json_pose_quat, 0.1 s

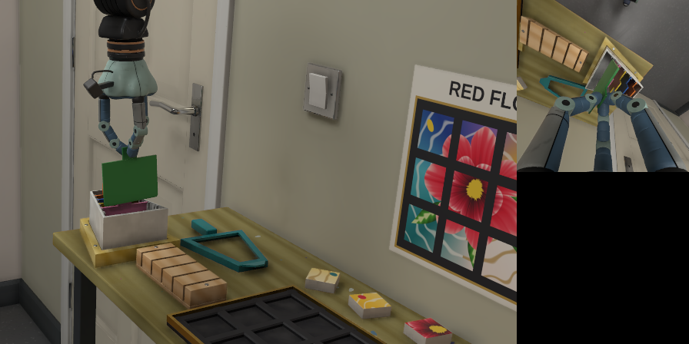R 475 62 185, 6 -3 -100, 18 98 -2, 0, tips 0 -9 145, 5 4 145, -5 4 145. Camera -218 -897 494, 70 66 -27, 70 -71 8
{"arm": {"position": [0.475, 0.062, 0.185], "rotation": [0.031, 0.088, 0.996, -0.012], "gripper": 0.000, "thumb": [0.000, -0.009, 0.145], "index": [0.005, 0.004, 0.145], "middle": [-0.005, 0.004, 0.145]}}

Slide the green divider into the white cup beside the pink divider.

{"arm": {"position": [0.476, 0.062, 0.182], "rotation": [0.032, 0.084, 0.996, -0.003], "gripper": 0.034, "thumb": [0.000, 0.017, 0.128], "index": [-0.025, -0.014, 0.117], "middle": [0.025, -0.014, 0.116]}}
